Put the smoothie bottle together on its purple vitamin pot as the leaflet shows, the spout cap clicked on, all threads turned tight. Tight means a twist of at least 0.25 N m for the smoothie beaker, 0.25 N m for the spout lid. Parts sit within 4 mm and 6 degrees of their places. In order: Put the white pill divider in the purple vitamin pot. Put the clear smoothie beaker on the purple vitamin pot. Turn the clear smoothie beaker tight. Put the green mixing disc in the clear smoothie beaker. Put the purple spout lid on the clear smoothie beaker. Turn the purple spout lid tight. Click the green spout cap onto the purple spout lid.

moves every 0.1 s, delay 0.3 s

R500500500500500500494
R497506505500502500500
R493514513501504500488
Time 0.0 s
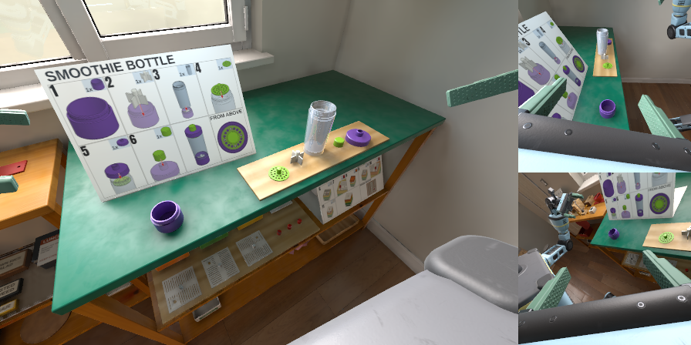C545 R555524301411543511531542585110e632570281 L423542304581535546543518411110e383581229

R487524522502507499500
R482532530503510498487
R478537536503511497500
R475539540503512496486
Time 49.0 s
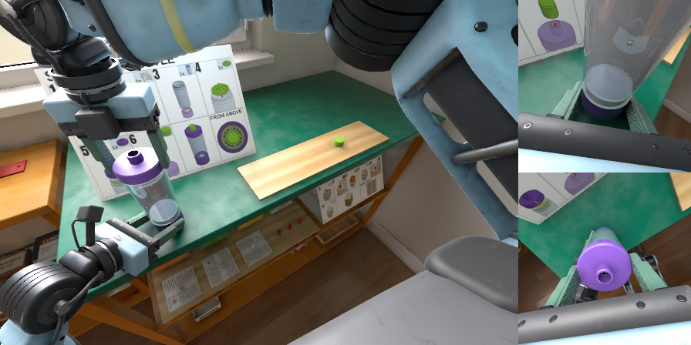C545 R450561315500600500600500496074e525499301 L450601315540541582590500456061e412617206

R500502500500552501500
R500502500500544501500e500495497
R500502500500534500500
R499502501500518500500
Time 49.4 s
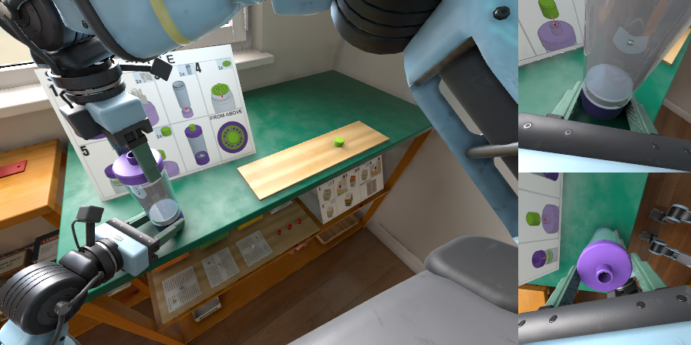C545 R450561315501600500567500426074e524495298 L450601315540540582590500456061e412617205

R499502501500506500500
hold
R500502500
hold
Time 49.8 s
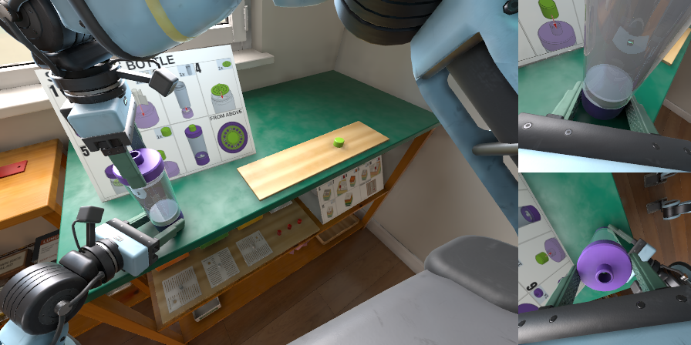C545 R450562315501600500532500405074e524495297 L450602315540540582590500456061e412617205

R500502500500499501513
hold
hold
R500500500501500500500
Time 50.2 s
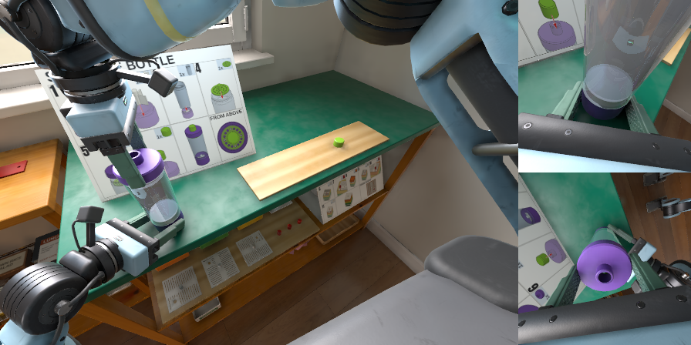C545 R450562315500600500531500405075e524495297 L450602315540540582590500456061e412617205

R500500500501498500500
R500500500500486500500
R500499500500472500500e504513513
R500500501500460500500
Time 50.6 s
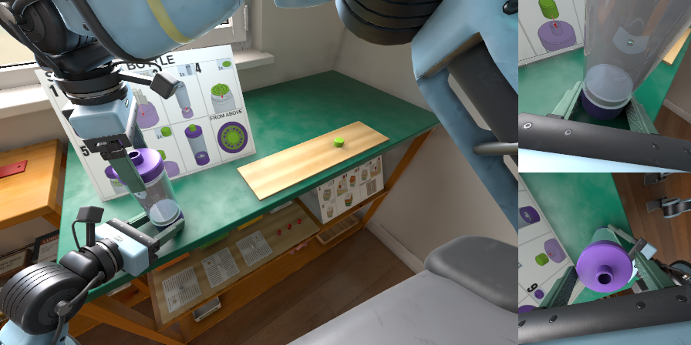C545 R450562315500600500532500405087e524495297 L450602315540540582590500456061e412617205

R500500501500452500500
R500500500501448500500
R500500499501448500500
R500500500501448500500
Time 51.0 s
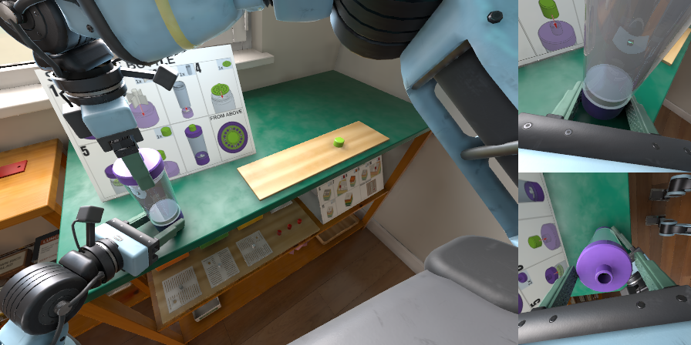C545 R450562315500600500571500429087e526500302 L450601315540540582590500456061e412617205

R500500501501448500500
R500500500500448500500
R500500500500448500500
R500500500501447500500
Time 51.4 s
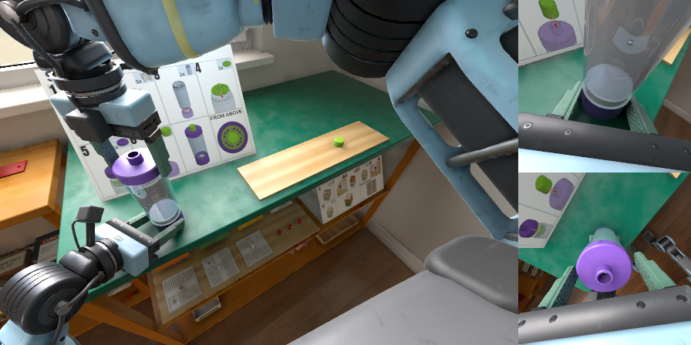C545 R449562315500600500600500499087e526505305 L450601315540540582590500456061e412617205

R500500500501447501500e501506504
R500500500500447500500
R500500500500448500500
R500500499500448500500
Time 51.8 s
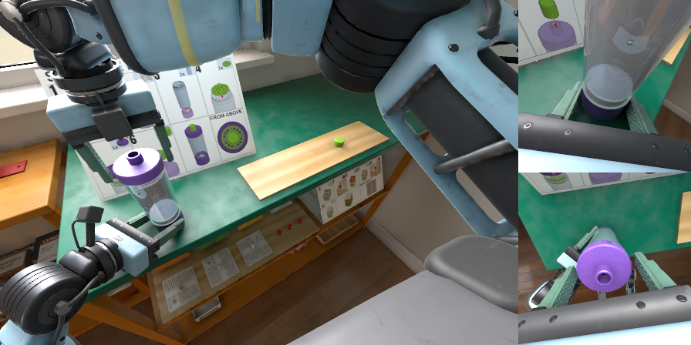C545 R449562315500600500571500570087e527508308 L450601315540540582590500456061e412617205

R500500500501448500500e501504502
R500500500501448501500
R500500500500448500500e501503501
R501501500500447500500
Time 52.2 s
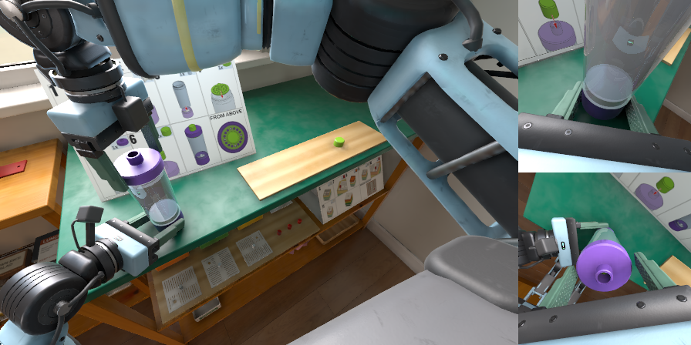C545 R450562315500600500502500600087e526511309 L450601315540540582590500456061e412617205

R500500500501447500500
R500500500501447500500
R500500500500449500500
R500500500500457500500
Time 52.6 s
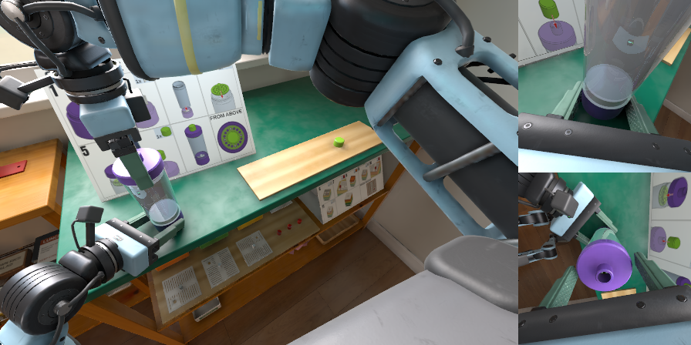C545 R450562315500600500431500573087e527514310 L450601315540540582590500456061e412617205

R500500501500467500500
R500500500500482500500
hold
hold
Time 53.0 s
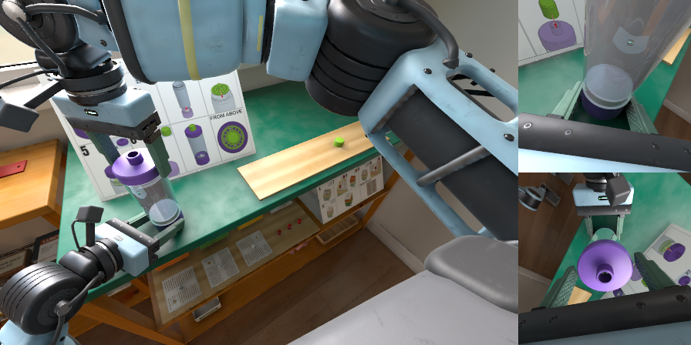C545 R450562315500600500401500513087e526516311 L450601315540540582590500456061e412617205

R500500500500500500460
R500500500500500500460
R500500500500500500460
R500500500500500500490
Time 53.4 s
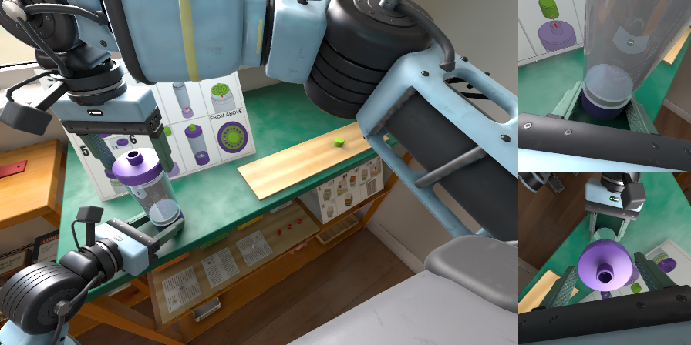C545 R450562315500600500400500502086e526517311 L450601315540540582590500456061e412617205

R500500500500503500490
R500500500500514500490e501496499
R500500500500528500500
R500500500500541500500
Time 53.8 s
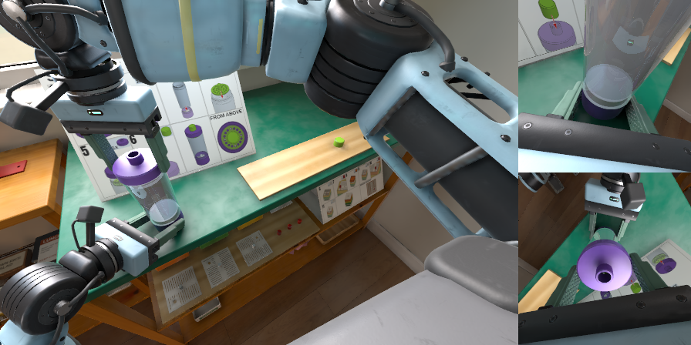C545 R450562315500600500400500503074e526517311 L450601315540540582590500456061e412617205

R500500500500550500500
R500500500499554500500e501491497
R500500500499555500500
R500500500500554500500
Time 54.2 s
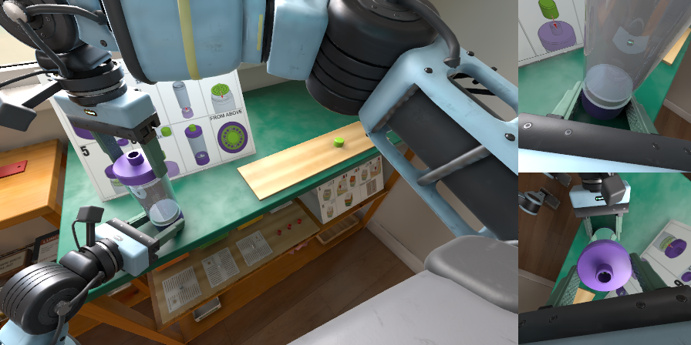C545 R450562315500600500412500547074e526515310 L450602315540540582590500456061e412617205

R500500500500555500500
R500500500500555500500
R500500500500555500500
R500500500499554500500e499489495
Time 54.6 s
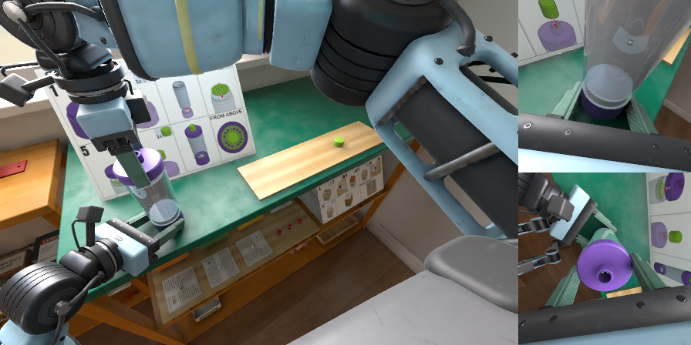C545 R450562315500600500473500596074e527511309 L450601315540540582590500456061e412617205

R500500500499554500500
R500500500500555500500
R499500500500555500500
R499501501499555500500
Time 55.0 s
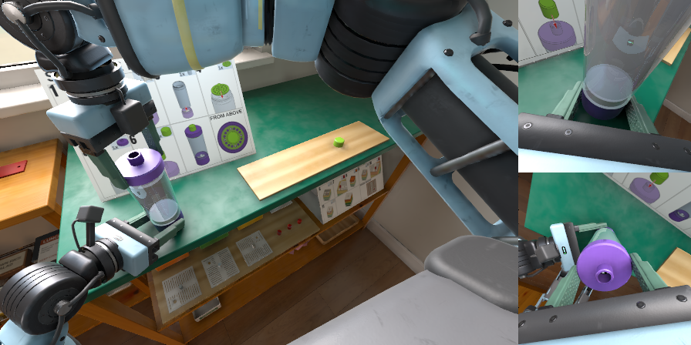C545 R450562315500600500551500586074e527507307 L450602315540541582590500456061e412617205

R500500501499555500500
R500501500500555500500e498488492
R500501500500554500500
R500501500500555500500
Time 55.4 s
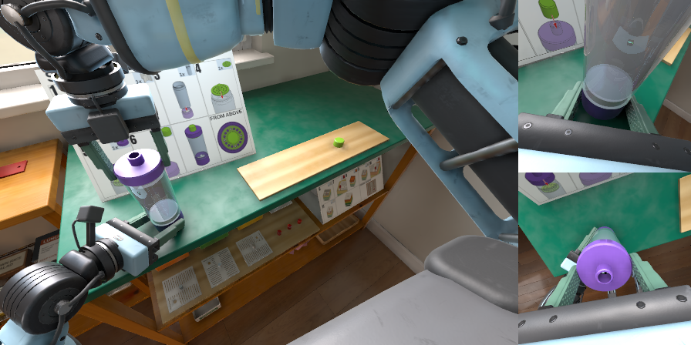C545 R449563315500600500598500521074e526504305 L450602315540541582590500456061e412617206

R500501501499553500500
R500501501499546500500
R500501500500537500500
R500501500500528500500
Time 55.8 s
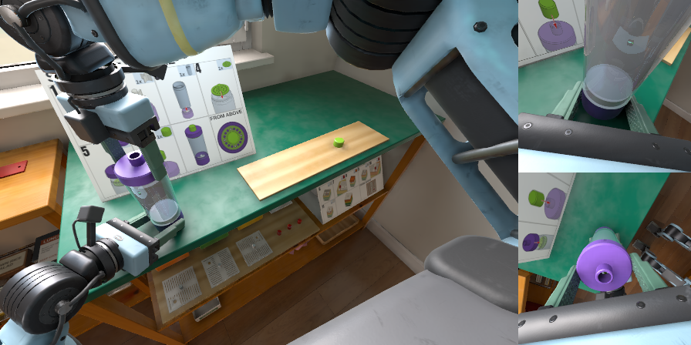C545 R450563315500600500583500444074e525499302 L450602315540541582590500456061e412617205

R500501500500521500500
R500500501500512500500
hold
hold
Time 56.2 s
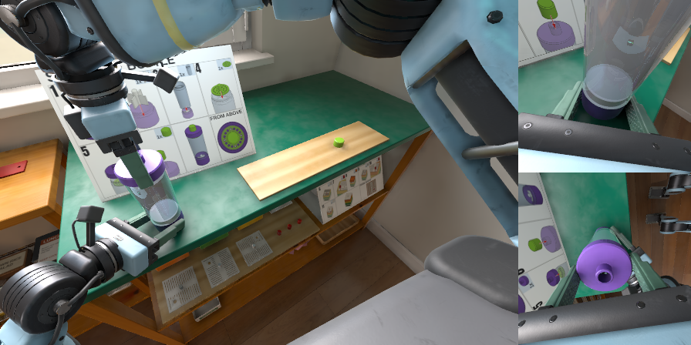C545 R450563315500600500547500412074e525497300 L450602315541540582589500455061e412617205

R499500500500504500500
R499500500500507500500
R500500500500506500500
hold
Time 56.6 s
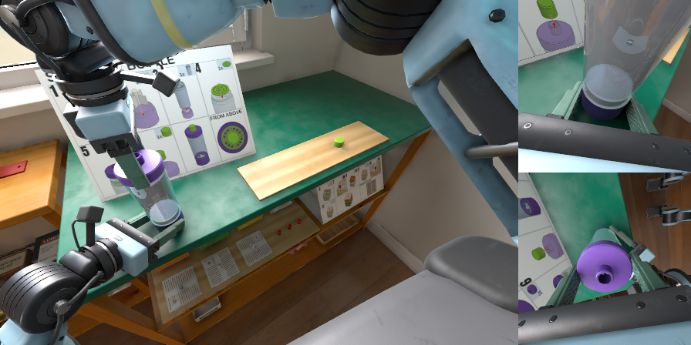C545 R450563315500600500541500409073e524497299 L450602315541540582589499455061e412617205

hold
R500500500500502500516
hold
hold
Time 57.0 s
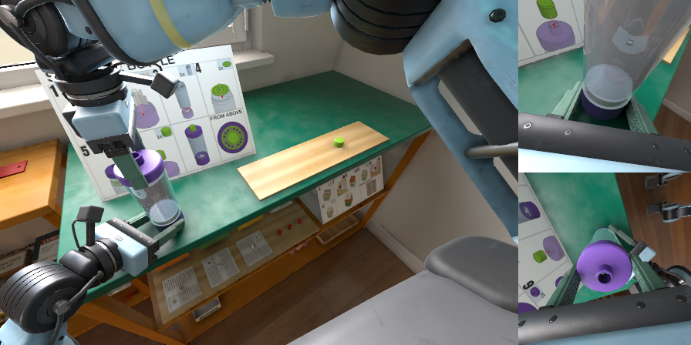C545 R450563315500600500537500407073e524497299 L450602315541541582589500455060e412617205

hold
hold
hold
R500489500
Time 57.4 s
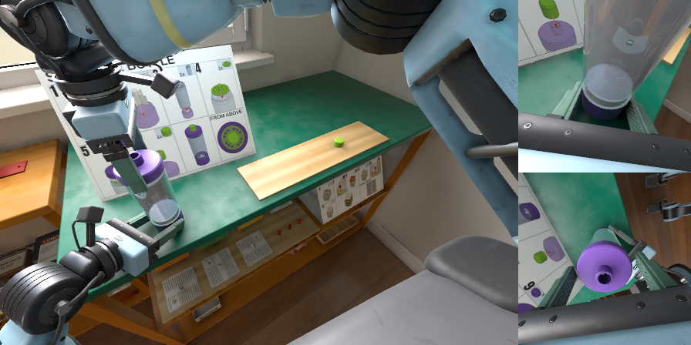C545 R450563315500600500536500407089e524497299 L450602315540540582590500457060e412617205

R502478501501499500496
R507475503501495498500
R514480506502491495496
R526490513503488494500e515498508
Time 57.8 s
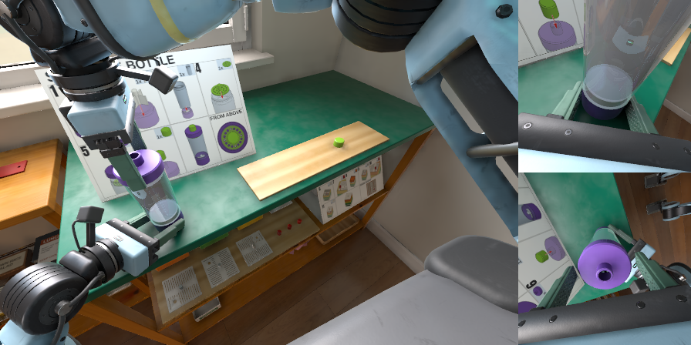C545 R450558315500600500536500407086e525495298 L450602315540540582590500456060e412617205

R538499519503486494495e528502518
R548507524503485493500e538507524
R553512527505485493496e543508524
R555514528505485493500e546511523
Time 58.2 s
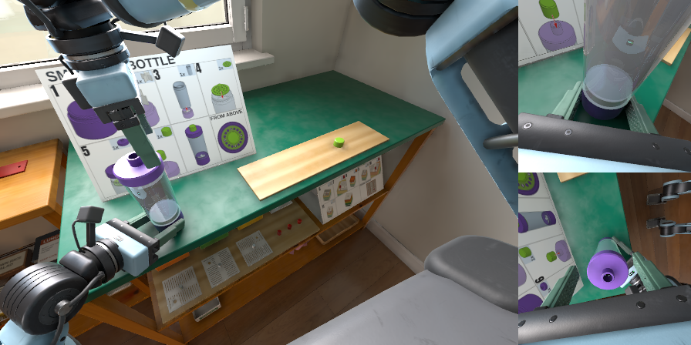C545 R460553320508600505551500414077e532494301 L450602315540540582590500456060e412617205

R555514527505485494496e547509518
R555515527506485494500e547508513
R555514528506485494495e549513512
R554515528506485495500e549516510
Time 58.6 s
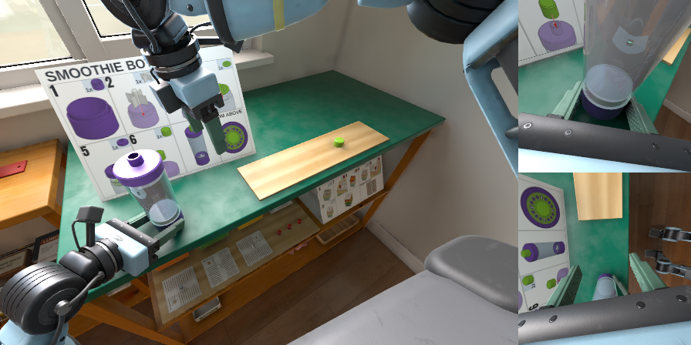C545 R483559332515598514569500428069e551498311 L450602315540540582590500456060e412617205

R554516528507486495496e550515505
R554516528507486495500e551521504
R553516528507486496500
R552516528507486497500
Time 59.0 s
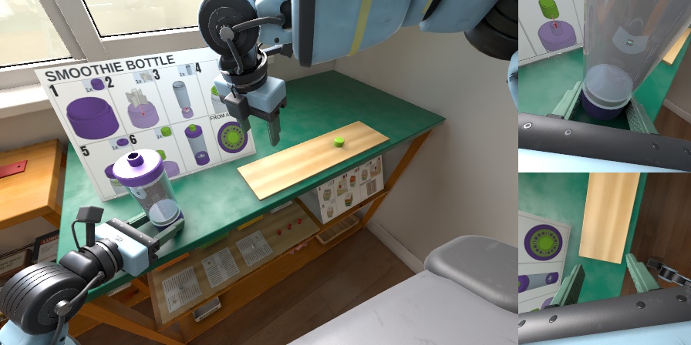C545 R507565344517595527583500445060e573504315 L450601315540540582590500456060e412617205

R552517528507486497500
R552517528508485497500e551529488
R552516528508485497500
R552516528508486498500
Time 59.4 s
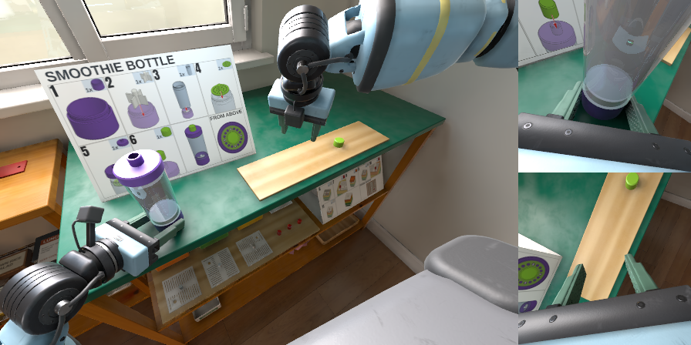C545 R529572356515591539593500464060e595513313 L450602315540540582590500456060e412617205

R550517528508486498500
R545519527508486499500
R537521526508486499500
R524520521507488500500
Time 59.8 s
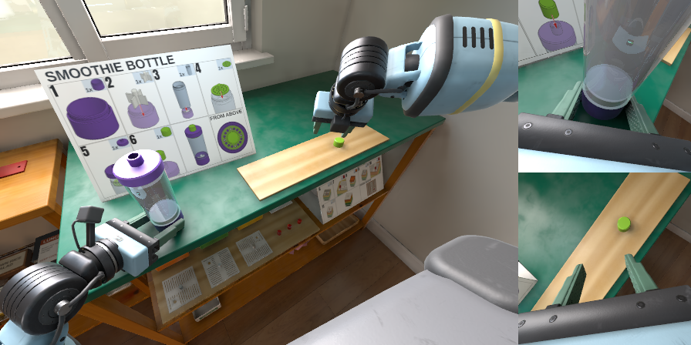C545 R551579368508585552599500485060e616526305 L450602315540540582590500456060e412617205

R513517516505491500500
R504510508503495500500
R501504503
hold
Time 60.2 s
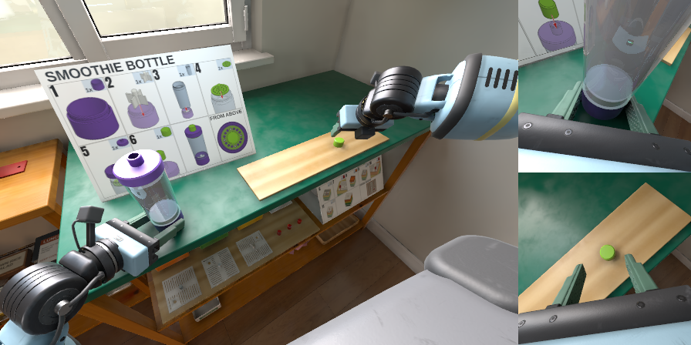C545 R562588377498580560600500503060e625534298 L450602315540541582590500456060e412617205

hold
R500506504500501500494e497498503
R501513509500501500488e494499506
R500518512e493499507
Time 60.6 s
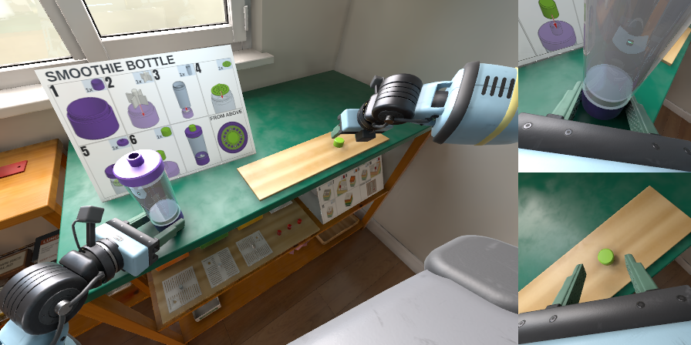C545 R563589378497579561600500504060e625534298 L450602315540540582590500456060e412617205

R500520512500500500496
R500516510
R500513507
R500507504
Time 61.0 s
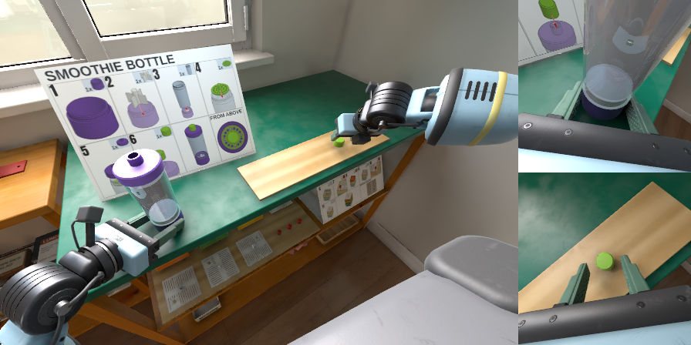C545 R563595382498579561600500504044e622533300 L450601315540540582590500456060e412617205

hold
hold
hold
R500500500500500500460
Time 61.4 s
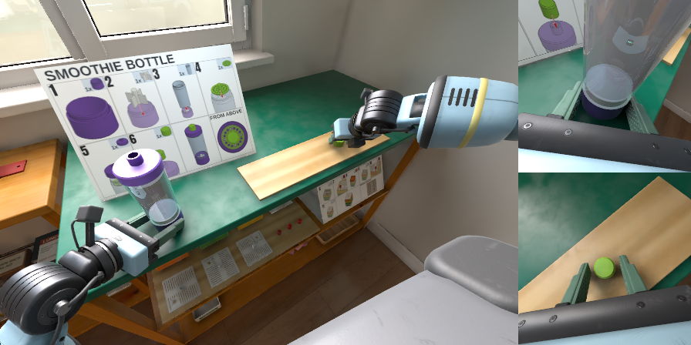C545 R563599384498579561600500504044e621534302 L450601315540540582590500456060e412617205

R500500500500500500460
R500500500500500500461
hold
hold
hold
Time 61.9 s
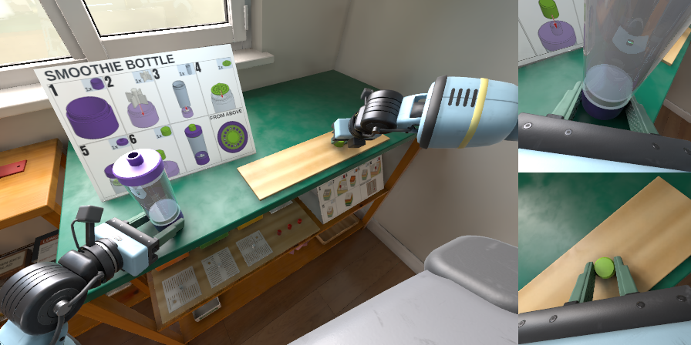C545 R563599384498579561600500504029e621534302 L450601315540540582590500456060e412617205

R499489500500499500500
R497478499501497500500
R489471494501494500500
R480470488501491500500
R468471481501489500500e498490500
R458474475502488501500e496488502
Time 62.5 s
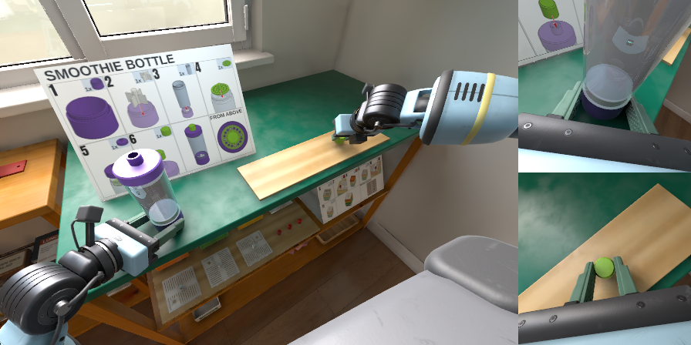C545 R562593384496579561600500507029e622533300 L450601315540540582590500456060e412617205

R453477472502488501500e491488506
R451478471502488501500e487488509
R451478471502488500500e486487510
R452478471502488500500e482485511
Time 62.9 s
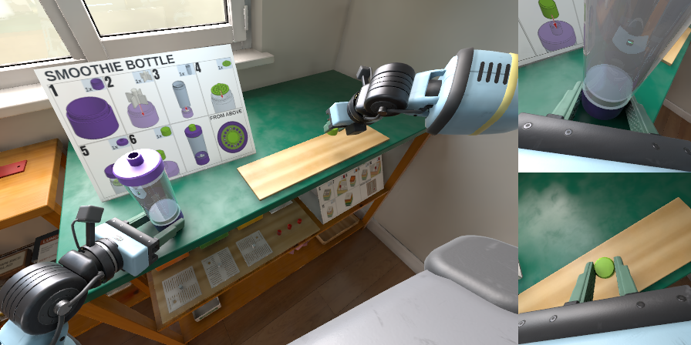C545 R547581375485577562597500523029e620529301 L450602315540541582590500456060e412617205

R451478470501488501500e481484511
R451478470501488501500e479482511
R451479470502488501500e475483512
R451480470502489501500e472483512
